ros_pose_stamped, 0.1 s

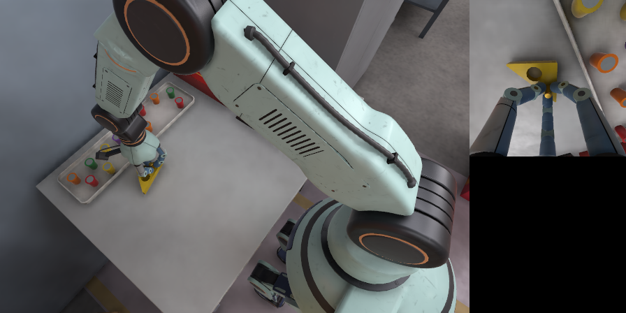R 490 103 813, 1 0 -100, 49 -87 0, 9, tips 0 -12 147, 11 7 147, -11 6 147. Base. Camera 84 231 1514, 30 -37 -88, -79 -61 -1
pose: {position: {x: 0.4899, y: 0.1027, z: 0.8134}, orientation: {x: -0.968, y: -0.252, z: -0.003, w: 0.001}}
gripper: {position: 0.0094}
thumb: {thumb_x: 0.0000, thumb_y: -0.0119, thumb_z: 0.1473}
index: {index_x: 0.0115, index_y: 0.0066, index_z: 0.1472}
middle: {middle_x: -0.0113, middle_y: 0.0063, middle_z: 0.1471}
base: {forward: 0.0000, left: 0.0000, turn_left: 0.000}

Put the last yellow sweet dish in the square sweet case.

pose: {position: {x: 0.4899, y: 0.1026, z: 0.8116}, orientation: {x: -0.968, y: -0.252, z: -0.003, w: 0.001}}
gripper: {position: 0.0000}
thumb: {thumb_x: 0.0000, thumb_y: -0.0019, thumb_z: 0.1412}
index: {index_x: -0.0010, index_y: -0.0004, index_z: 0.1386}
middle: {middle_x: 0.0012, middle_y: -0.0007, middle_z: 0.1384}
base: {forward: 0.0000, left: -0.0001, turn_left: 0.000}
